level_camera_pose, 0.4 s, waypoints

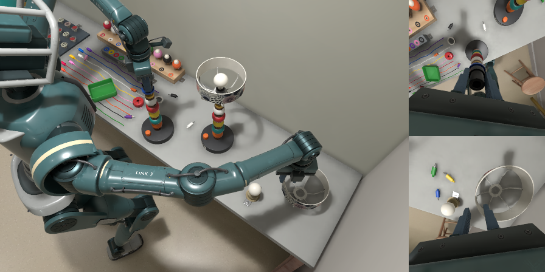R 262 898 396, 0 100 0, 100 0 -3, 30. L -188 745 662, 0 100 0, 23 0 -97, 34. Base. Camera 1026, 0 85 53, 100 1 0
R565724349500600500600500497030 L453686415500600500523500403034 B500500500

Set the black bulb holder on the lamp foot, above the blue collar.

R565724349500600501600500498030 L453687415500600500523500403027
